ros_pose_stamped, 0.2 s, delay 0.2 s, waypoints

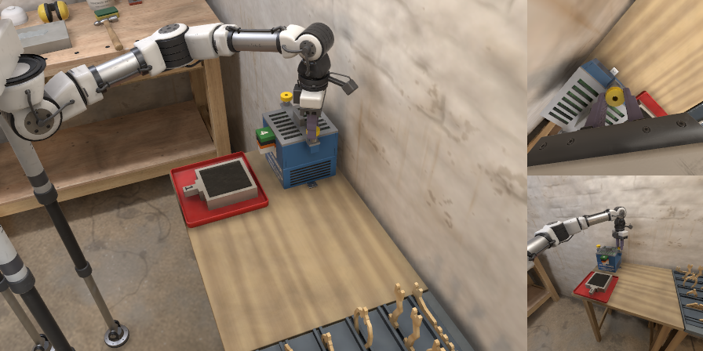R 866 -36 182, -1 0 -100, -34 -94 1, 29. Base. Camera 653 -978 865, 7 76 -65, 99 -14 -6
pose: {position: {x: 0.8657, y: -0.0364, z: 0.1817}, orientation: {x: 0.985, y: -0.174, z: -0.005, w: 0.002}}
gripper: {position: 0.0293}
base: {forward: 0.0000, left: 0.0000, turn_left: 0.000}

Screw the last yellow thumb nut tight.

pose: {position: {x: 0.8664, y: -0.0376, z: 0.1818}, orientation: {x: 0.998, y: -0.056, z: -0.005, w: 0.003}}
gripper: {position: 0.0393}
base: {forward: -0.0005, left: 0.0001, turn_left: 0.000}
